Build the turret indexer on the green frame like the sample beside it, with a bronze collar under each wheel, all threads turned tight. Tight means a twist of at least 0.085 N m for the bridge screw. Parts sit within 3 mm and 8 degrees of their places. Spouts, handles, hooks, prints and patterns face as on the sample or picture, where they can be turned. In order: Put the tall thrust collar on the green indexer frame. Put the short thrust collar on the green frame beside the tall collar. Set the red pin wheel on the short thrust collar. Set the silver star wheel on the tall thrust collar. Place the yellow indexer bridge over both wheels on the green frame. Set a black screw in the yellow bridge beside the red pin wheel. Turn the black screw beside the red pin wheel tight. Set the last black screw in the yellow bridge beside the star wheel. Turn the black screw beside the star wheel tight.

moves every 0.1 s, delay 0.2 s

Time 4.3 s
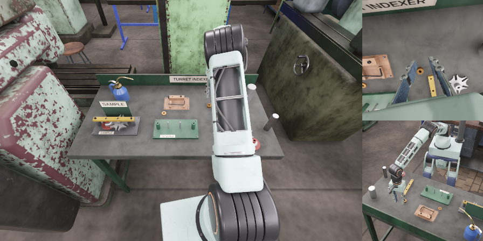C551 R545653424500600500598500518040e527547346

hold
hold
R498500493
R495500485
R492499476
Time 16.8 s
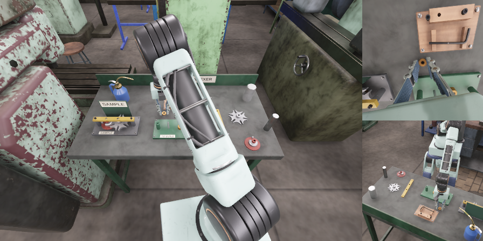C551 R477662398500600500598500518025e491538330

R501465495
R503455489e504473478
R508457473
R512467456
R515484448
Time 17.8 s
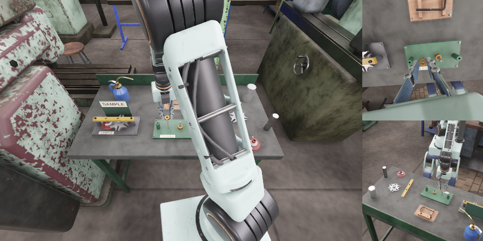C551 R484643371500600500598500518025e499514308

hold
hold
hold
R499502501
R499504501
R500505500
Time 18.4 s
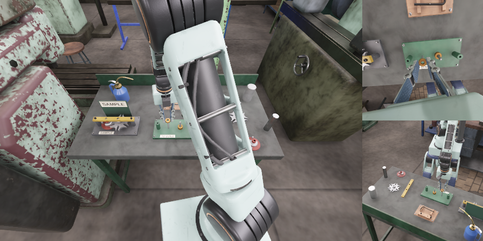C551 R485645371500600500598500518025e499514308

R500505500
R500505500
R500505500
R500506500
R500506500
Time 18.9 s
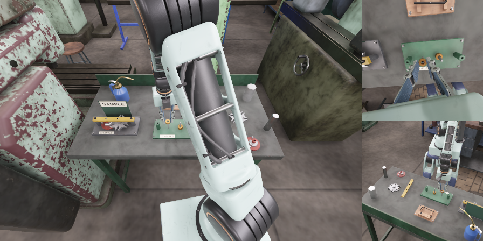C551 R485647370500600500598500518025e498515310

R500505500
R500504500
R500505500
R500506500
R500506500
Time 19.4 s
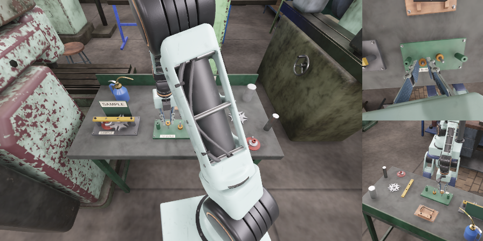C551 R485650370500600500598500518025e497516311

R500505500
R500505500
R500505500
R500505500
R500505500
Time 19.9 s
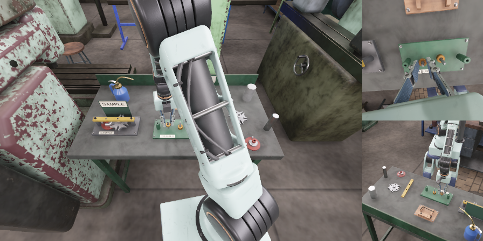C551 R485653370500600500598500518025e497518313

R500505500
R500505500
R500505500
R500505500
R500505500
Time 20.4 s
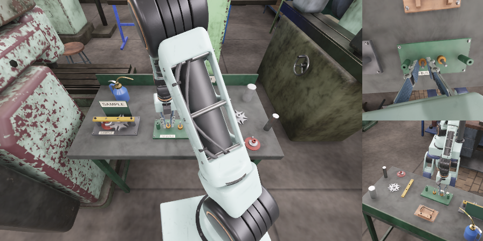C551 R485656370500600500598500518025e496519314

R500506500
R500506500
R500505500
R500505500
R500504500
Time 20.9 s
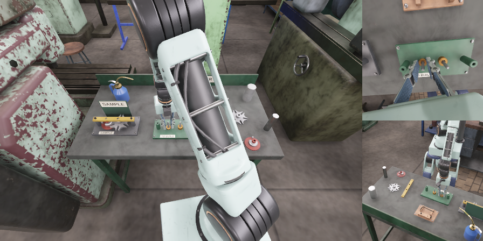C551 R485659370500600500598500518025e495521316

R500500500
hold
hold
hold
hold
hold
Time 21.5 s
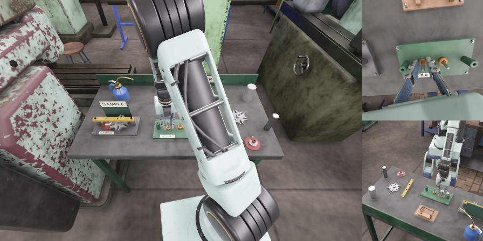C551 R485659370500600500598500518025e495521316

R500500500500500500510
R500500500500500500508
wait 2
R500499500
R500492500
R500482500
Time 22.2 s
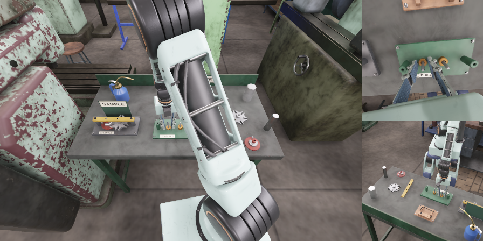C551 R485659370500600500598500518033e495521316

R501468500
R503457499500500500505
R515452497
R531455494
R545467491
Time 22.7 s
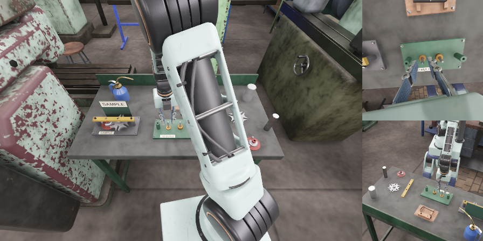C551 R486643370500600500598500518036e502512306

R554480489
R559491487
R560497487
R561499487
R561500488
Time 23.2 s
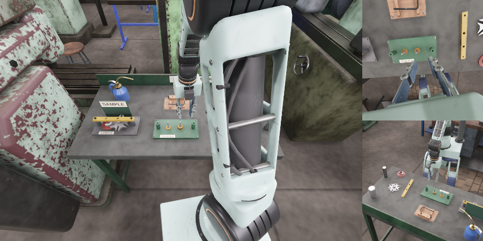C551 R512630365499600500598501518038e517504297

R561500488
R560500488
R562500488
R560501488
R560502487
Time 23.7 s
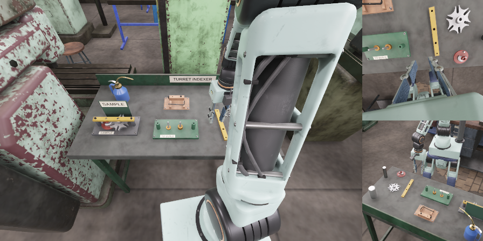C551 R549630358499600500598501518038e527502295

R559504488e513505512
R558512488e515508520
R553521489
R541531492
R528537494
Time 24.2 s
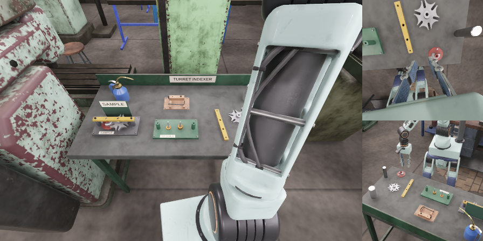C551 R578634351499600500598501518038e537506304

R514532498
R504522500
R500511500
hold
hold
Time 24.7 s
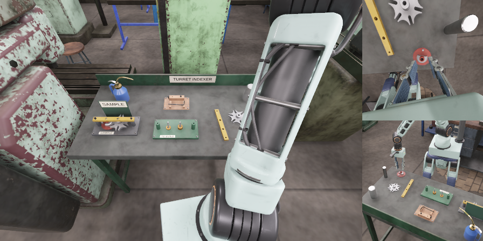C551 R588649349499600499598501518038e544512314

hold
R498509500
R497517500
R498518500
R499514499
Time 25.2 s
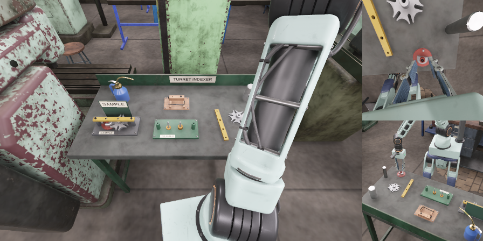C551 R587653350500600500598501518038e545514316

R500508499
hold
hold
R500500500500500500471
R500500500
hold
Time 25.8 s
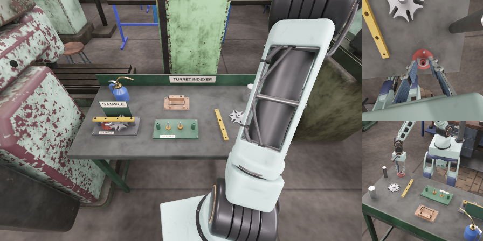C551 R587657349499600500598501518038e546516318

hold
hold
hold
hold
hold
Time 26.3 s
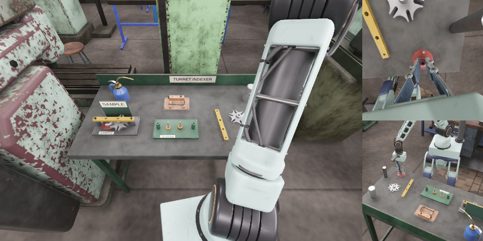C551 R587657349500600500598501518018e546516318

R499492500
R498483501
R490472503500499500500
R480465504500497500500
R464466507500490500500
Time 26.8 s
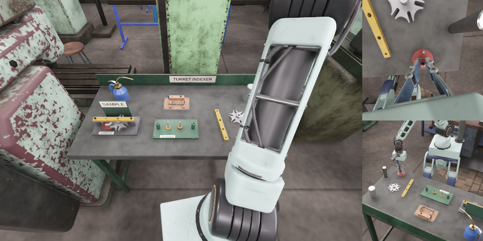C551 R586652350499600500598501518018e543512314

R453474510500481500500
R446485511500473500500
R444491512500469500500
R445495511500467500500
R444497512500466501500
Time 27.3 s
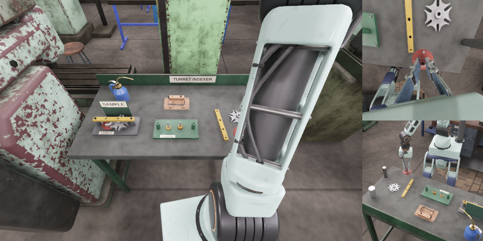C551 R561639355501600500584500554018e531505302

R445498512500467501500e485500498
R445498512500467501500
R443498511500467501500
R444498511500467500500
R445498511500467500500
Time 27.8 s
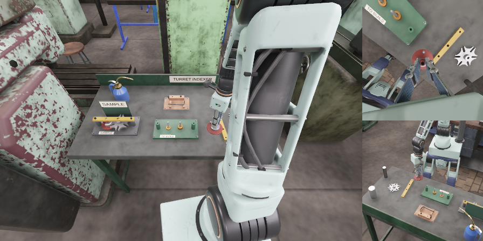C551 R534638360500600500542500591018e524504301

R444497512500467501500
R444498512500468501500
R445498512501470501500
R449500510501477501500
R455500509500485501500
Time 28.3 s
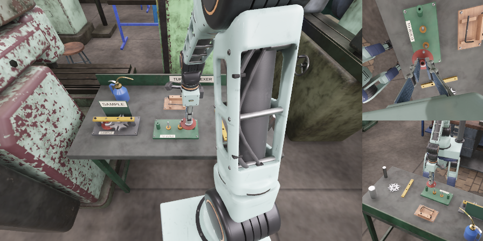C551 R503637366501600499482501598018e516507305

R468502506500493501500
R479503504
R490502502
hold
hold
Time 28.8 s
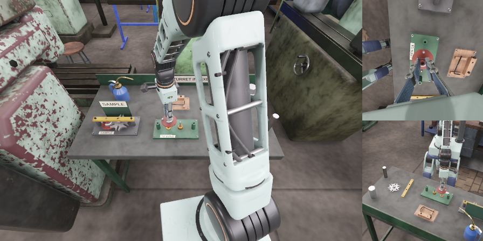C551 R485639370500600500463500593018e511511309

hold
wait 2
R501500500
R501501500
R501502500
R500503500
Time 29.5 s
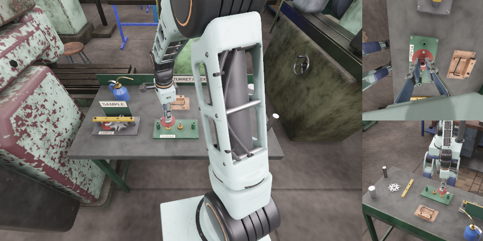C551 R485639370500600500463500593018e511511310

R500504500
R500505500
R500505500
R500504500
R500504499
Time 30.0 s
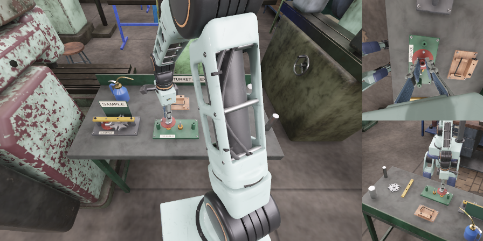C551 R485642370500600500463500593018e510512311

R500504499
R500504500
R500504500
R500505500
R500505500
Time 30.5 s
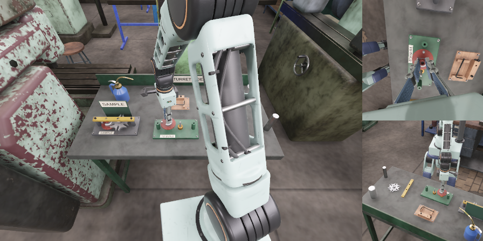C551 R485645370500600500463500593018e509513313

R500504500
R500504500
R500504500
R500504500
R500504500
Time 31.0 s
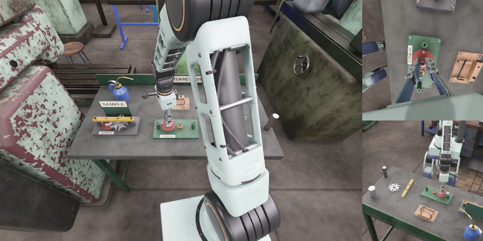C551 R485648370500600500463500593018e509514314

R500504500
R500505500
R500505500
R501504500
R500504500
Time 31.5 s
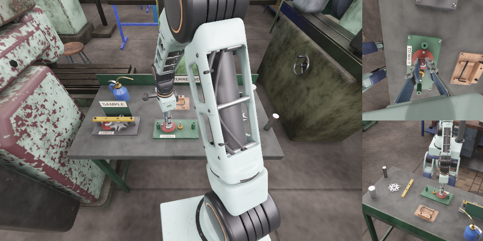C551 R485651370500600500463500593018e508516316

R500504500
R500499500
hold
R500499500500500500500
hold
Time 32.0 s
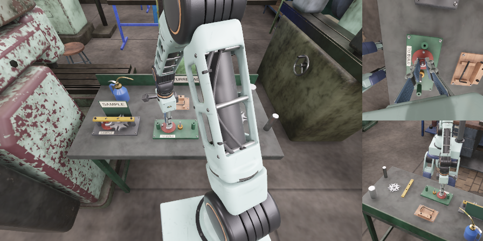C551 R485651370500600500463500593018e508516316

hold
hold
R500500500500500500510
hold
hold
hold
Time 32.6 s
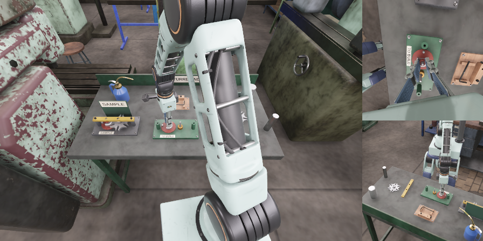C551 R485651370500600500463501593024e508516317

R500499499
R501492500
R504484501
R515475503
R529472506500500500514
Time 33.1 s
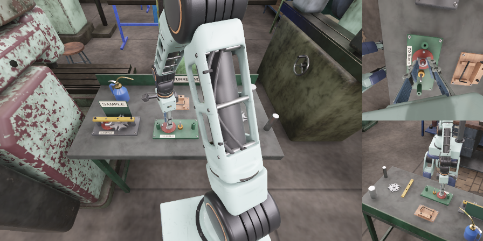C551 R485649370500600500463500593029e509514315

R545477509
R555486512
R559493513
R560498513
R561499513
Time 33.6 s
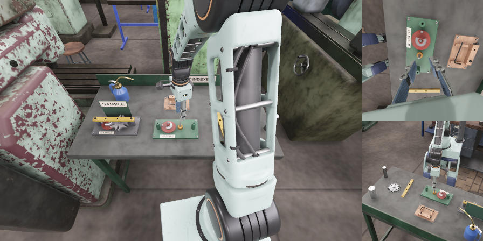C551 R506638375500600500463500593043e521510311

R561500514
R560501513
R560501513e519507510
R560500513
R560501513
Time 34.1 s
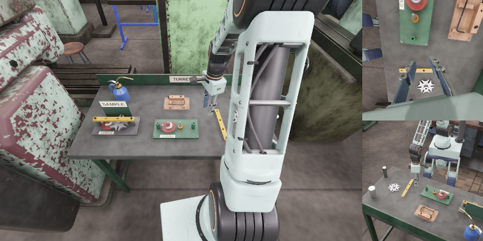C551 R539638382499600499463501593043e534512316

R560506512501500499500
R559511512
R548520511
R537527508
R522527505
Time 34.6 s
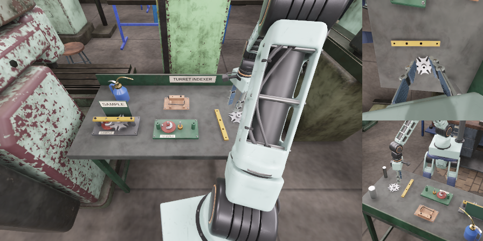C551 R571641389500600500463500593043e548521324

R508520502
R500510501
R499503500
hold
R500500500
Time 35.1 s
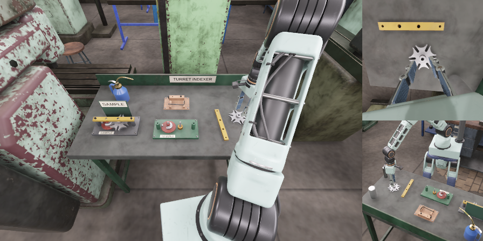C551 R579651391500600500463500593043e552526328

R500501500
R500505500
R500510500
R500516500499500500500
R500518500
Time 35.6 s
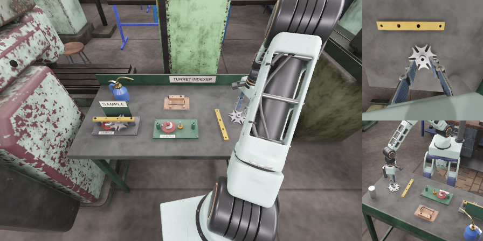C551 R579653391500600500463500593043e552527329

R499514500
R500509500
R500504500
hold
R500500500500500500472
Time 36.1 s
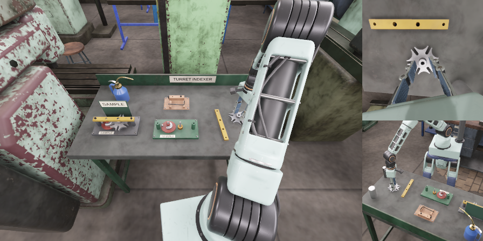C551 R579660391500600499463501593043e553531332

hold
R500500500
hold
hold
hold
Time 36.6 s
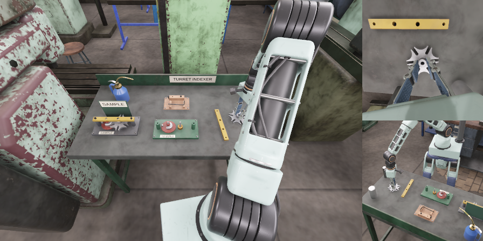C551 R579660391500600499463501593025e553531332

hold
hold
R499492500
R498483499
R490471498e488482488
R480464495e481477484
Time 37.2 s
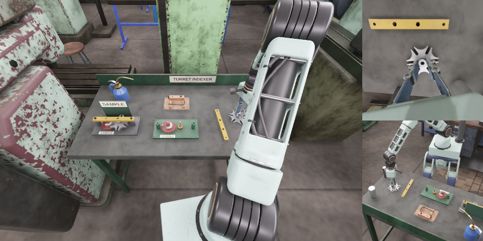C551 R578658391500600499463501593025e553529330

R465465492500501500500
R454474488500503500500
R446483486500504500500
R442490485500505500500
R443495485499505501500
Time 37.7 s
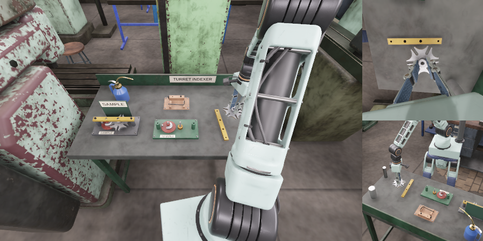C551 R562643387501600500466500594025e540516320

R443497485499505501500
R443497486500505501500
R443497485500505501500
R443497485500505500500
R443498485500505500500e474496490
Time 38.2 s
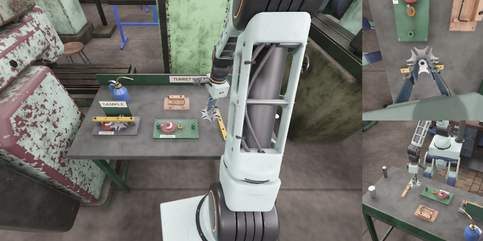C551 R531641378500600500475500597025e527511313

R448499487499504501500e477498493
R455500489499503501500
R468501492
R481502494
R491502497
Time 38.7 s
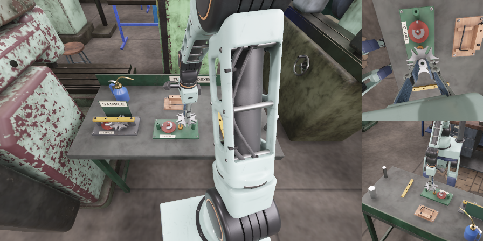C551 R503641371501600500482500598025e516510309

hold
hold
hold
hold
R500500500
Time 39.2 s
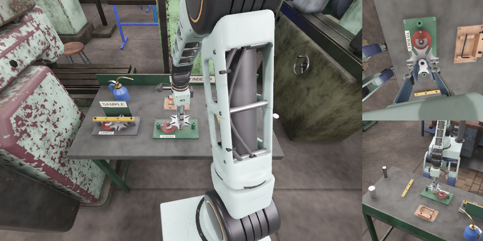C551 R500642370500600499482501598025e515510310

R500501501
R500503501500501500500
R500504500
R500505499
R500504499
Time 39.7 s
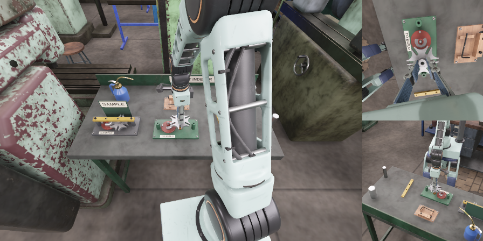C551 R500643370500600500483500599025e514511311

R500504500
R500504500
R500504500
R501504500
R501504500
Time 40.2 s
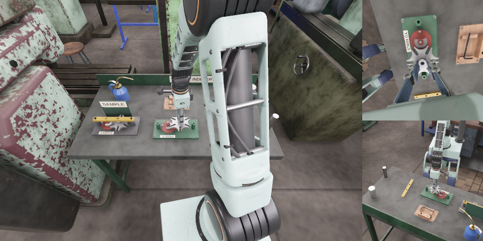C551 R500647370500600500483500599025e514512313

R500505500
R500504500
R500504500
R500504500
R500505500
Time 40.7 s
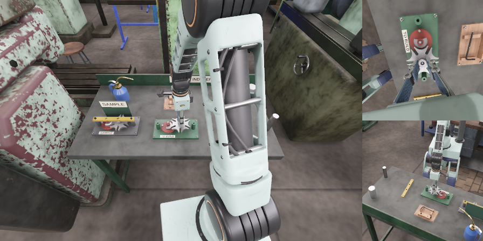C551 R500649370500600500483500599025e514513314

R500504500
R500504500
R500504500
R500504500
hold
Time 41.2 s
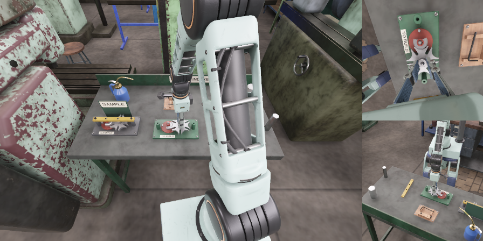C551 R500652371500600500483500599025e513514316

R500499500
hold
hold
hold
hold
hold
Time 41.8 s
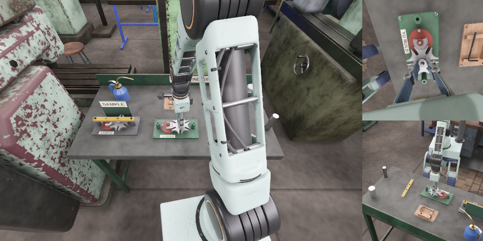C551 R500652370500600499483500599025e513514316

R500500500500500500510
hold
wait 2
R501497499
R503490500
R511485502500501500500
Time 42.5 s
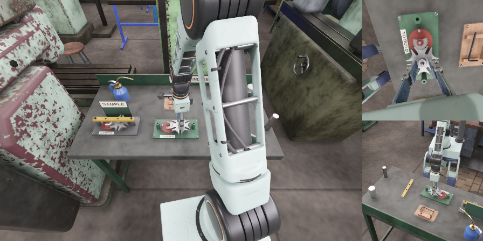C551 R500652370500600499483501599035e513514316

R526485504500505500500
R538488506500515500503
R541493506500529500500
R539499506500538500500
R540501506500543500500
